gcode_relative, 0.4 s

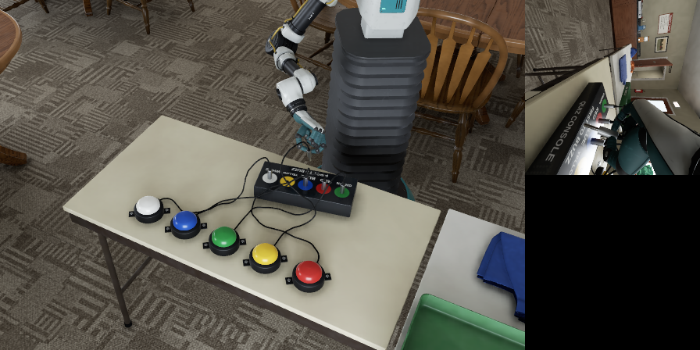R 463 -305 125, 68 -21 -70, 36 93 7, 3, tips 17 35 106, 19 59 108, 7 46 62, -10 43 56, -22 42 51. Base. Camera 1829 -487 1315, -73 2 -68, 2 100 0

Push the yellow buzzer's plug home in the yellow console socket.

G91 G1 X44.6 Y-43.9 Z-2.7 A-6.1 B-10.8 C0.6 S0.0
